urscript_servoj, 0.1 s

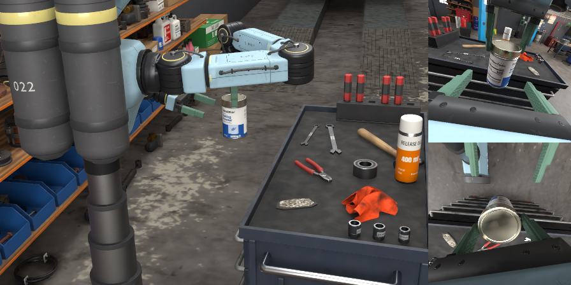R joints 100 81 -91 134 -82 96 -52, 299 -333 1119, -1 0 -100, 97 26 -1, 84. L joints 54 8 -80 103 68 -26 167, 310 -238 1080, -6 -96 -26, -100 6 -1, 110. Torso joints 382. Camera -1416 -724 1709, 89 24 -39, 24 -97 -4
servoj([1.7504, 1.4089, -1.5887, 2.3317, -1.4360, 1.6716, -0.9009]) # right
rq_move(59) # right
servoj([0.9476, 0.1467, -1.3955, 1.7902, 1.1924, -0.4562, 2.9071]) # left
rq_move(0) # left
set_torso([0.382])

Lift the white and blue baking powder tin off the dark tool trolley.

servoj([1.7514, 1.4102, -1.5876, 2.3314, -1.4348, 1.6731, -0.9025]) # right
rq_move(82) # right
servoj([0.9299, 0.1287, -1.3877, 1.7722, 1.1934, -0.4612, 2.8940]) # left
